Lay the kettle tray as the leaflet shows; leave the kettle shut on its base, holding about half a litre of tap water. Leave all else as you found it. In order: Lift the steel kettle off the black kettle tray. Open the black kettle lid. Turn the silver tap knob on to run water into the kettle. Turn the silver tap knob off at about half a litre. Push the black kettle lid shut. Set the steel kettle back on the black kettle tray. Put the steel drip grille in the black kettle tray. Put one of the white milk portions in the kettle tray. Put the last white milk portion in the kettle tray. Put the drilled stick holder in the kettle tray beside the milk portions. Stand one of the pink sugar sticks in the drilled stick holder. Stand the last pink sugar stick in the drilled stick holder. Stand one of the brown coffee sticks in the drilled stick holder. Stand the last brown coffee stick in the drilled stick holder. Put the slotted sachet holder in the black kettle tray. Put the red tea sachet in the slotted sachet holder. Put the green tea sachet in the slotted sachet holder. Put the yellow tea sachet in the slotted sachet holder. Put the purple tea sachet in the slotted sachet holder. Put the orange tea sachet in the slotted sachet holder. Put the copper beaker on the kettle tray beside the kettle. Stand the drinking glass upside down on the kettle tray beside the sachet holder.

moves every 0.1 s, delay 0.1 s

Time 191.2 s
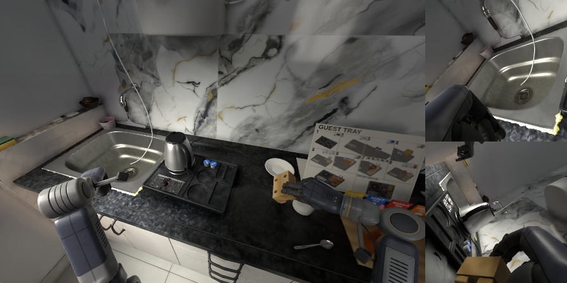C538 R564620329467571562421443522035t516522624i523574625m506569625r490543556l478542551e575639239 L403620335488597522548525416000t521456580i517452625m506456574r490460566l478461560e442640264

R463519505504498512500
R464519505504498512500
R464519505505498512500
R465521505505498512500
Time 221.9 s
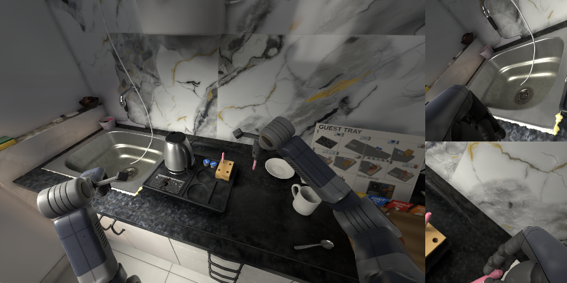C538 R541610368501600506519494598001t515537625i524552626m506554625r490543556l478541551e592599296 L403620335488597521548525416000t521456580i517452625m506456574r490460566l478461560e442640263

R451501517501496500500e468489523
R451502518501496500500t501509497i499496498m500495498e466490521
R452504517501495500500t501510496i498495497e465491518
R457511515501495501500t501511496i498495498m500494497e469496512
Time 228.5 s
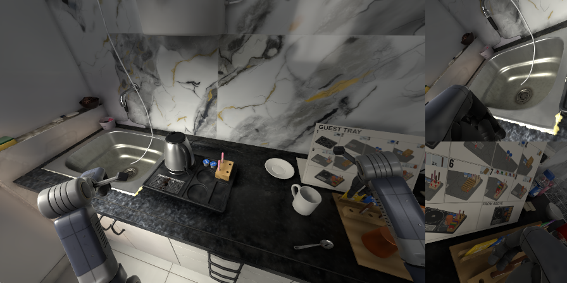C538 R633626334501600501594499534029t515525624i524569625m506569625r490540566l478539560e611612254 L403620335488597522548525416000t521456580i517452625m506456574r490460566l478461560e442640263

R529500488500508499500e504496496
R515499493
hold
hold
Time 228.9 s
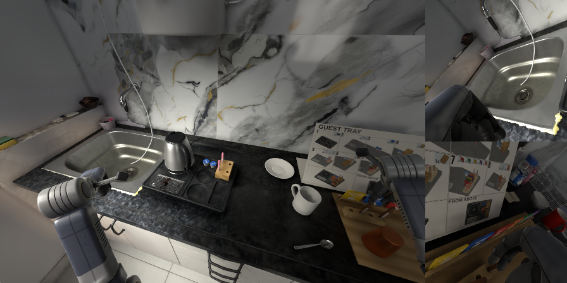C538 R646626329501600500597499523029t515525624i524569625m506569625r490540566l478539560e612610252 L402620335488597521548525416000t521456580i517452625m506456574r490460566l478461560e442640264

hold
hold
hold
R498499499
R497499499500501500500
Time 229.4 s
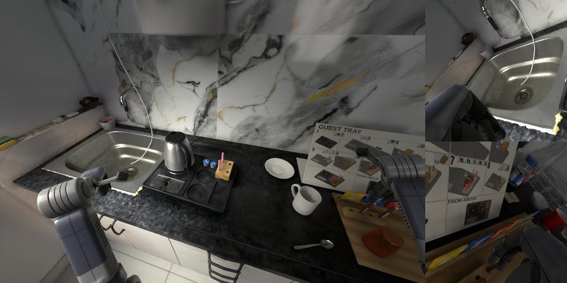C538 R646626329501600500597499523029t515525624i524569625m506569625r490540566l478539560e612610252 L403620335488597522548525416000t521456580i517452625m506456574r490460566l478461560e442640264

hold
R499499499500500500500
hold
hold
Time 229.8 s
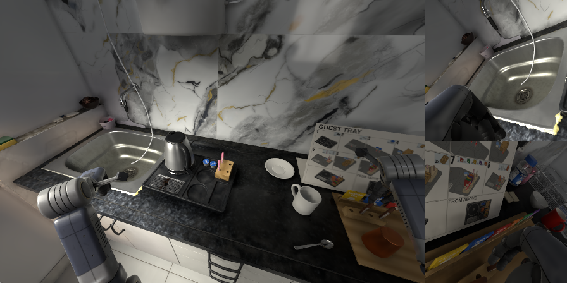C538 R645626329501600500597499522029t515525624i524569625m506569625r490540566l478539560e612610252 L403620335488597522548525416000t521456580i517452625m506456574r490460566l478461560e442640264

R498512499t500505500i500495500m501495500
R497523498
R498523498t500505500i500495500m500495500
R499516499t500504500i500494500m500495500
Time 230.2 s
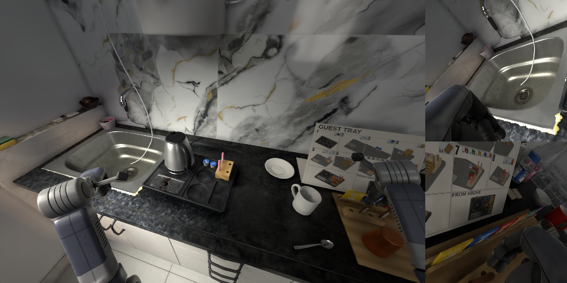C538 R645633328501600500597499522021t515529624i524565626m507564625r490540566l478539560e610613251 L403620335488597521548525416000t521456580i517452625m506456574r490460566l478461560e442640264

R499508499t500504500i500495500m500495500
Rt500504500i500494500m500494500
Rt500504500i500494500m500494500
Rt500504500i500494500m500494500
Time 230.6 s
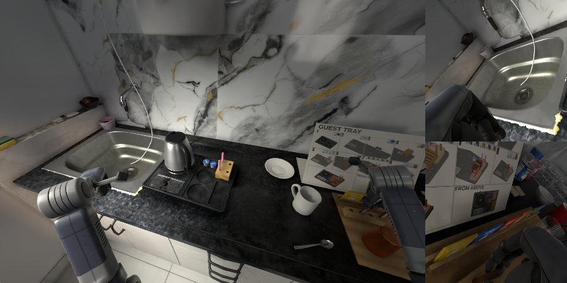C538 R645636328501600500598499522009t515534624i524558626m506558626r490540566l478539560e609615250 L403620335488597522548525416000t521456580i517452625m506456574r490460566l478461560e442640264

Rt500504500i500494500m500494500
Rt500502499i500498499m500499499
Rt500507498i499497498m499498498r500500499l501500499
R499498500t501512496i499496498m499496497r500500497l501500497
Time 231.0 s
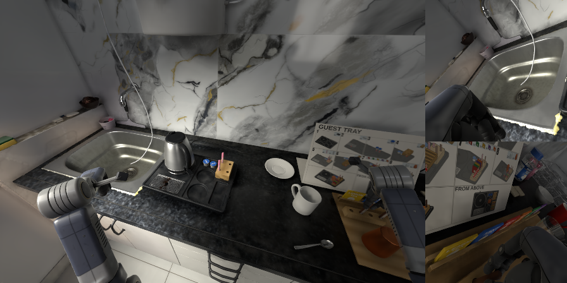C538 R645636328501600500597499522004t515535625i524554626m507554626r490540566l478539560e609615250 L403620335488597522548525416000t521456580i517452625m506456574r490460566l478461560e442640264

R499489499t501512496
R499479499i498494498m500494498r500500497l501500497e508489504
R499473499r500500497e510485505
R499469499i498493497l500500498
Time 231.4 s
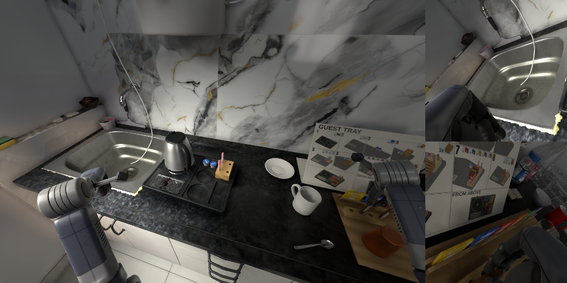C538 R645630328502600500597498522001t515538624i524554626m506554625r490540562l479539556e610613250 L402620335488597522548525416000t521456580i517452625m506456574r490460566l478461560e442640264

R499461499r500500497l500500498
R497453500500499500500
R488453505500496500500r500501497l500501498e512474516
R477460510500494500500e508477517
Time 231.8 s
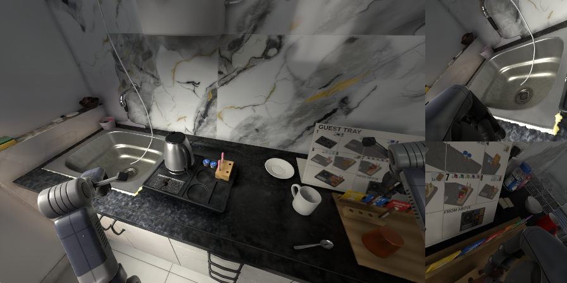C538 R644613329502600500597498523001t515537624i524553625m506553625r490540559l479539554e615605255 L402620335488597522548525416000t521456580i517452625m506456574r490460566l478461560e442640263

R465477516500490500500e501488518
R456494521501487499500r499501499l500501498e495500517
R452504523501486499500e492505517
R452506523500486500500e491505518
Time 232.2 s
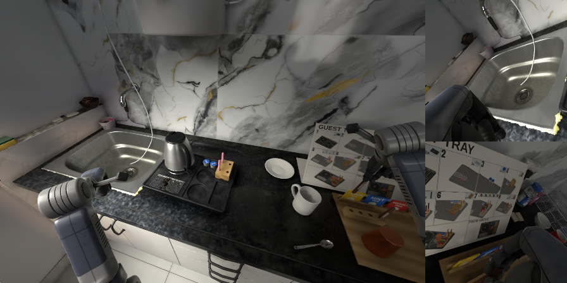C538 R628605337502600501592497539001t516538624i524553625m506553626r490541557l478541552e616599262 L403620335488597521548525416000t521456580i517452625m506456574r490460566l478461560e442640263

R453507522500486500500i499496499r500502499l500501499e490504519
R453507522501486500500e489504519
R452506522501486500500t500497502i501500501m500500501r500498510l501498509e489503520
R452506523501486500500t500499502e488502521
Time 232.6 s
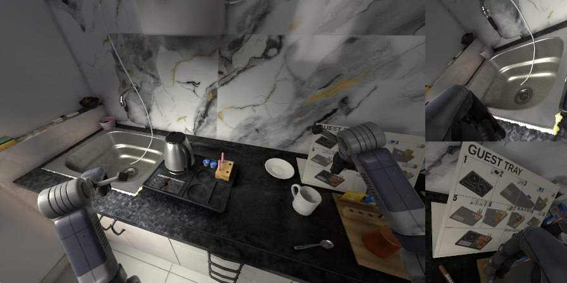C538 R607609347502600502582497558000t515542623i523551625m506550624r490543556l478542551e612602270 L403620335488597522548525416000t521456580i517452625m506456574r490460566l478461560e442640263

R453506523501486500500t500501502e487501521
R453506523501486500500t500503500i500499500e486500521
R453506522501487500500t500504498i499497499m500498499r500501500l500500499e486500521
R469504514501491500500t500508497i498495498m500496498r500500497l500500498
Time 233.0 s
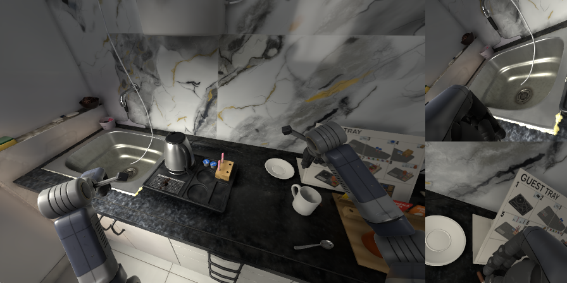C538 R587612358502600504568496573000t516541625i524551626m506551625r490540566l479539560e606602279 L403621335488597522548525416000t521456580i517452625m506456574r490460566l478461560e442640263

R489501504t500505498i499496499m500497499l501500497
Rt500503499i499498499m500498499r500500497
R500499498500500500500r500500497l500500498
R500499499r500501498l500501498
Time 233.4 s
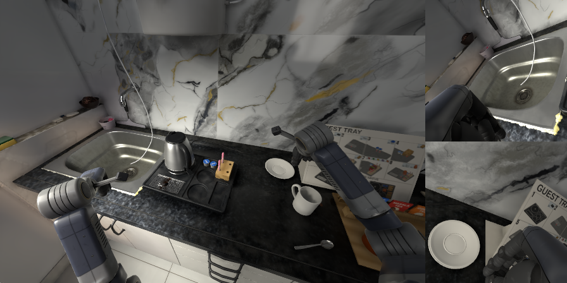C538 R581612360502600504564495577000t515541624i524550625m506550625r490540563l479539557e604602283 L403620335488597522548525416000t521456580i517452625m506456574r490460566l478461560e442640263

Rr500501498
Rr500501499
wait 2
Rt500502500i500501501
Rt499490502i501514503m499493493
